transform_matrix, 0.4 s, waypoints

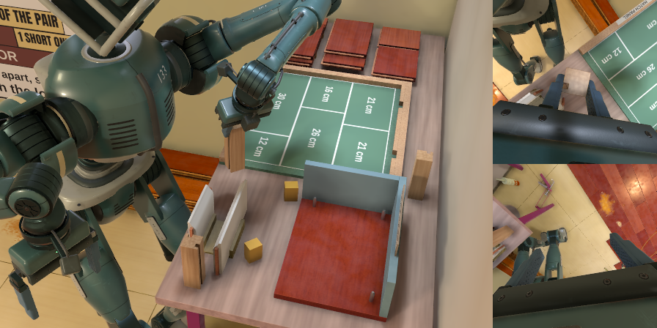R 342 -370 240, 0 0 -100, 0 -100 0, 110. L 232 164 198, -44 19 -88, 39 92 0, 35. Base. Camera 958 -643 1012, -50 58 -65, 76 65 0
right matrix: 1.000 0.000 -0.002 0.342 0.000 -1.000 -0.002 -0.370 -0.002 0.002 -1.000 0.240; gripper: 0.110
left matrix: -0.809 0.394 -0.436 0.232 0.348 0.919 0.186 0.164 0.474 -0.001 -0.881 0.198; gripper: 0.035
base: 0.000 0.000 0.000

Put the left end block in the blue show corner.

left matrix: -0.870 -0.120 -0.478 0.255 -0.103 0.993 -0.061 0.160 0.482 -0.004 -0.876 0.237; gripper: 0.000
